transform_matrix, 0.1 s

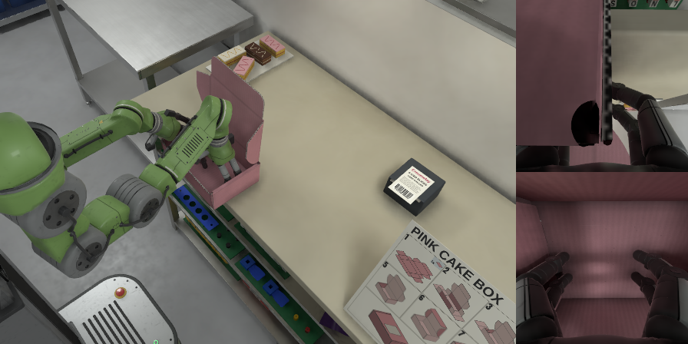R 532 -62 897, 1 0 -100, 1 100 0, 89, tips 18 -53 146, 18 52 146, -18 53 146, -18 -55 146. L 550 108 928, 73 -1 -69, 2 100 1, 13, tips 18 6 145, 18 -23 145, -18 -14 144, -18 6 144. Base. Camera 64 -734 1958, 41 45 -79, 75 -66 2
right matrix: -1.000 0.006 0.013 0.532 0.006 1.000 0.004 -0.062 -0.013 0.004 -1.000 0.897; gripper: 0.089; thumb: 0.018 -0.053 0.146; index: 0.018 0.052 0.146; middle: -0.018 0.053 0.146; ring: -0.018 -0.055 0.146
left matrix: -0.687 0.023 0.726 0.550 0.020 1.000 -0.013 0.108 -0.726 0.005 -0.687 0.928; gripper: 0.013; thumb: 0.018 0.006 0.145; index: 0.018 -0.023 0.145; middle: -0.018 -0.014 0.144; ring: -0.018 0.006 0.144
base: 0.000 0.000 0.000

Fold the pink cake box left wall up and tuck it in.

right matrix: -1.000 0.010 0.003 0.530 0.010 1.000 -0.002 -0.063 -0.003 -0.002 -1.000 0.883; gripper: 0.096; index: 0.018 0.059 0.147; middle: -0.018 0.053 0.147; ring: -0.018 -0.052 0.147
left matrix: -0.695 0.025 0.719 0.550 0.016 1.000 -0.018 0.103 -0.719 -0.001 -0.695 0.914; gripper: 0.000; thumb: 0.018 -0.001 0.142; index: 0.018 -0.024 0.144; middle: -0.018 -0.006 0.142; ring: -0.018 -0.004 0.140
